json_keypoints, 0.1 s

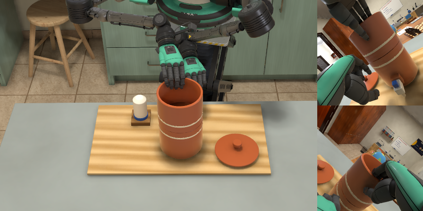R 502 62 234, 38 19 -91, 78 46 42, 2, tips 17 37 124, 22 56 125, 4 52 125, -12 55 121, -26 67 109. L 432 88 131, 51 23 -83, -74 -38 -56, 26, tips 15 -18 124, 15 -75 125, 7 -44 74, -10 -40 66, -22 -39 59. Base. Camera 1785 442 1398, -69 -24 -68, -30 95 -4
{"right": {"points": [456.2, 38.9, 342.8, 492.9, 56.8, 229.4, 510.1, 66.9, 238.7], "thumb": [16.9, 37.0, 123.8], "index": [21.9, 55.6, 124.9], "middle": [4.4, 52.3, 124.7], "ring": [-12.1, 55.4, 121.2], "little": [-26.1, 67.4, 108.5]}, "left": {"points": [370.8, 60.1, 230.3, 414.3, 79.3, 117.7, 448.7, 96.8, 143.6], "thumb": [15.0, -18.1, 124.4], "index": [14.9, -75.3, 125.1], "middle": [6.6, -43.9, 74.4], "ring": [-9.9, -40.1, 65.7], "little": [-21.6, -39.4, 59.0]}, "base": [0.0, 0.0, 0.000]}

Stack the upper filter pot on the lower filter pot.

{"right": {"points": [454.7, 39.0, 342.9, 493.3, 57.8, 230.4, 508.8, 67.0, 239.1], "thumb": [15.3, 73.9, 103.8], "index": [19.2, 33.7, 114.1], "middle": [4.8, 44.3, 120.5], "ring": [-11.6, 50.9, 119.1], "little": [-26.2, 66.6, 109.2]}, "left": {"points": [370.9, 60.3, 230.2, 414.6, 79.6, 117.8, 448.6, 96.8, 143.4], "thumb": [15.1, -19.0, 124.5], "index": [14.8, -76.1, 125.4], "middle": [6.6, -43.5, 74.0], "ring": [-10.0, -40.6, 64.9], "little": [-21.4, -39.4, 59.1]}, "base": [0.1, 0.2, 0.000]}
